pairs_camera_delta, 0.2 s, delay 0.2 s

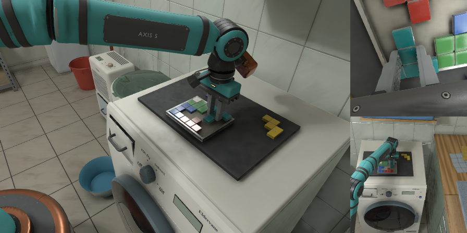R 118 -9 709, -2 78 63, -64 -49 59, 23. Camera 483, 1 -78 -63

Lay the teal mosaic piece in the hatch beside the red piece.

position x=+0 y=+6 z=+5 rotation rx=-0.3 ry=+0.6 rz=+0.0 grip=+10
